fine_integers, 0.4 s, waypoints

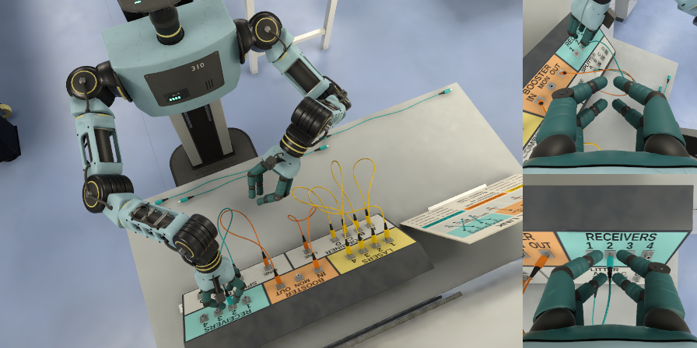R 661 -98 189, 47 1 -88, 1 -100 -1, 17, tips 19 -16 131, 19 16 131, -19 11 129, -19 -12 130. L 492 61 278, 32 -68 -66, -90 -44 1, 7, tips 19 12 130, 19 -11 129, -19 -11 129, -19 11 129. Base. Camera 765 -23 1075, -37 12 -92, 38 93 -3
66094,-9830,18856,-30380,-178,-7610,1665,1857,-1641,13089,1857,1644,13119,-1857,1097,12911,-1857,-1198,12960,49172,6088,27802,21354,-13258,9615,691,1857,1207,12976,1857,-1104,12927,-1857,-1100,12943,-1857,1108,12918,0,0,0

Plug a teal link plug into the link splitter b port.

57675,-11415,28318,-28777,-4077,-9023,1940,1857,-1770,13089,1857,1794,13115,-1857,1691,13061,-1857,-1730,13069,40609,-3473,22764,18352,-13890,10057,1366,1857,1555,13111,1857,-1530,13066,-1857,-1527,13080,-1857,1557,13056,-5,-16,-4
